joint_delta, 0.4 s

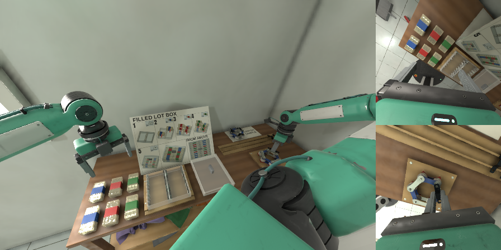R joints 45 128 -89 102 113 -51 -37, 145 -762 70, 0 0 -100, 6 -100 0, 13. L joints 99 11 -84 98 99 -96 88, 497 -64 235, 0 0 -100, 0 -100 0, 110. Torso joints 541. Base. Camera 117 -63 589, 59 -56 -58, -69 -73 0

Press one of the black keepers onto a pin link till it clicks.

R499491494494500501500487 B500500500
